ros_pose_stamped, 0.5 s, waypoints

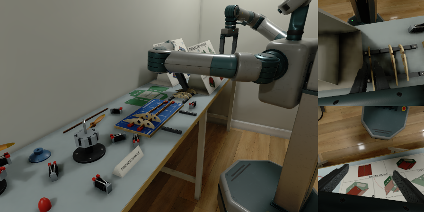R 443 -100 189, 0 0 -100, 0 100 0, 128. L 496 233 34, -44 -17 -88, -35 94 0, 18. Base. Camera -282 1116 433, 69 -60 -40, -66 -75 -2
right_pose: {position: {x: 0.4426, y: -0.1002, z: 0.1888}, orientation: {x: 0.000, y: -1.000, z: 0.001, w: 0.002}}
right_gripper: {position: 0.1280}
left_pose: {position: {x: 0.4956, y: 0.2329, z: 0.0344}, orientation: {x: 0.172, y: -0.955, z: 0.043, w: 0.239}}
left_gripper: {position: 0.0184}
base: {forward: 0.0000, left: 0.0000, turn_left: 0.000}

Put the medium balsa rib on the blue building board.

right_pose: {position: {x: 0.4427, y: -0.1004, z: 0.1887}, orientation: {x: 0.000, y: -1.000, z: 0.001, w: 0.001}}
left_pose: {position: {x: 0.4956, y: 0.2324, z: 0.0325}, orientation: {x: 0.172, y: -0.955, z: 0.044, w: 0.239}}
left_gripper: {position: 0.0004}
base: {forward: 0.0000, left: -0.0001, turn_left: 0.000}
